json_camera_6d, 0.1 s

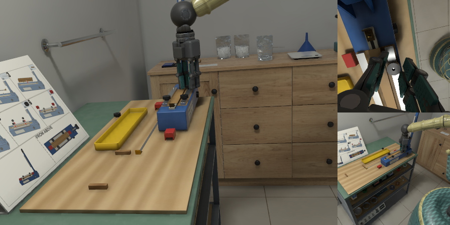R 71 -102 1237, 10 96 28, 77 11 -63, 31. Base. Camera 353, -10 -96 -28
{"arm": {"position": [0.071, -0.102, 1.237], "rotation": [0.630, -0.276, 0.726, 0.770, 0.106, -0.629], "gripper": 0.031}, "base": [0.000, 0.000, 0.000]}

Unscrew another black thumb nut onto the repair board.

{"arm": {"position": [0.070, -0.102, 1.237], "rotation": [0.630, -0.275, 0.726, 0.770, 0.106, -0.629], "gripper": 0.013}, "base": [0.000, 0.000, 0.000]}
